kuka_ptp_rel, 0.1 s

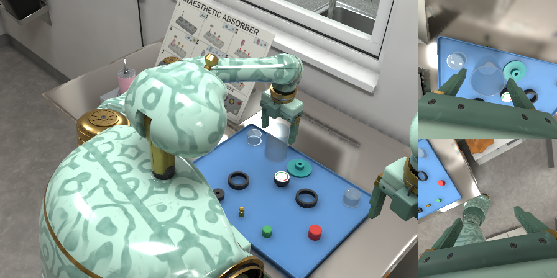R joints 141 61 -96 118 -109 141 -170, 331 -279 361, 0 0 -100, -5 -100 0, 110. L joints 87 36 -81 74 118 -112 82, 573 253 94, 0 0 -100, 15 -99 0, 86. Torso joints 355. Base. Camera -208 -497 993, 44 61 -66, 81 -58 0

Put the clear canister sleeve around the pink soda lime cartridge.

L: PTP_REL {A1 -0.18, A2 -0.06, A3 0.02, A4 -0.12, A5 -0.22, A6 0.20, A7 -0.16}
